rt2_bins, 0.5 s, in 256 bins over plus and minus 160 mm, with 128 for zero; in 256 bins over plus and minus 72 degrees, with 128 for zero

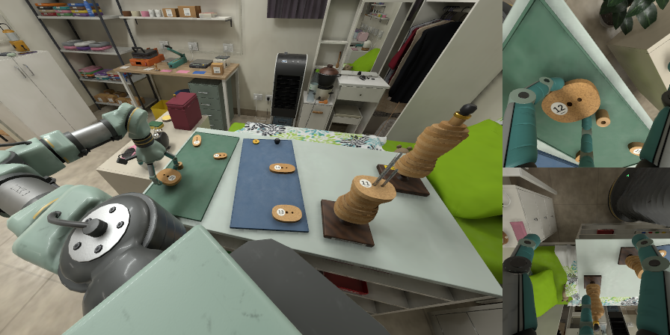R 465 -366 431, 0 0 -100, 0 100 0, 142, tips 0 -82 147, 71 41 147, -71 41 147. L 176 630 49, 1 -1 -100, -34 94 -2, 120, tips 0 112 126, 41 -22 147, -41 -22 147. Base. Head 43 45. Camera 82 57 541, 52 48 -71, 68 -73 0

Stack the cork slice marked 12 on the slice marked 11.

0 128 128 128 128 128 128 0 128 128 128 128 128 128 128 128 128 175 55 190 128 128 88 65 128 128 128 128 128 128 128 128 128 128 128 128 128 128
